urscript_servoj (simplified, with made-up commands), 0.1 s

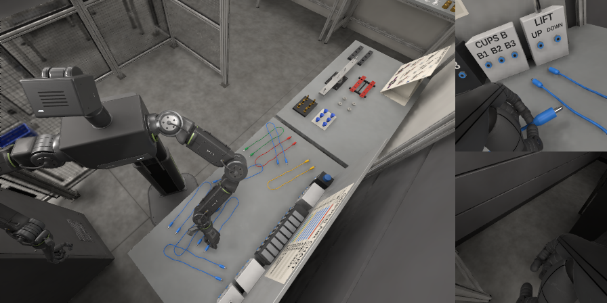R joints 10 95 -58 124 31 -29 120, 348 -359 140, 4 52 -85, 72 -61 -34, 9, tips 14 24 91, 14 55 92, 5 36 62, -8 34 56, -18 33 50. L joints 59 48 -112 98 4 -57 145, 488 227 32, 22 -29 -93, -78 -62 0, 0, tips 15 -33 89, 16 -47 91, 5 -37 54, -8 -34 48, -18 -34 43. Torso joints 933. Base. Camera 565 272 1160, -44 15 -89, 29 96 2
right: servoj([0.1757, 1.6652, -1.0049, 2.1680, 0.5349, -0.5123, 2.0864])
right: rq_move(226)
right: set_thumb([0.014, 0.024, 0.091])
right: set_index([0.014, 0.055, 0.092])
right: set_middle([0.005, 0.036, 0.062])
right: set_ring([-0.008, 0.034, 0.056])
right: set_little([-0.018, 0.033, 0.050])
left: servoj([1.0280, 0.8307, -1.9627, 1.7182, 0.0616, -0.9879, 2.5354])
left: rq_move(255)
left: set_thumb([0.015, -0.033, 0.089])
left: set_index([0.016, -0.047, 0.091])
left: set_middle([0.005, -0.037, 0.054])
left: set_ring([-0.008, -0.034, 0.048])
left: set_little([-0.018, -0.034, 0.043])
set_torso([0.933])
set_base([0.000, 0.000, 0.0000])

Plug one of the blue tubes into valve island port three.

right: servoj([0.1758, 1.6656, -1.0041, 2.1684, 0.5370, -0.5132, 2.0851])
right: set_thumb([0.014, 0.024, 0.090])
right: set_ring([-0.008, 0.034, 0.055])
left: servoj([1.1137, 0.8950, -1.9685, 1.8478, 0.1310, -1.0393, 2.4788])
left: set_thumb([0.016, -0.037, 0.088])
left: set_index([0.017, -0.043, 0.089])
left: set_middle([0.005, -0.038, 0.054])
left: set_ring([-0.009, -0.035, 0.048])
set_base([0.000, 0.000, -0.0004])
